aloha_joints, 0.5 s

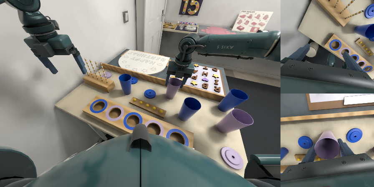R joints 107 39 -111 96 -78 78 -112, 488 -184 953, 1 0 -100, -26 -97 -1, 68. L joints -29 134 36 104 126 -79 35, 426 286 1084, 1 0 -100, 0 -100 0, 110. Torso joints 374. Base. Head 0 48. Camera 108 0 1300, 67 0 -74, 0 -100 0
[-0.513, 2.333, 0.620, 1.823, 2.191, -1.382, 0.619, 1.00, 1.870, 0.679, -1.945, 1.671, -1.357, 1.362, -1.952, 0.62, 0.374, 0.000, 0.000, 0.000, 0.002, 0.839]

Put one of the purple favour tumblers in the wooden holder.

[-0.512, 2.331, 0.620, 1.823, 2.191, -1.383, 0.618, 1.00, 1.924, 0.656, -1.945, 1.689, -1.312, 1.385, -1.923, 0.58, 0.374, 0.000, 0.000, 0.000, 0.004, 0.838]
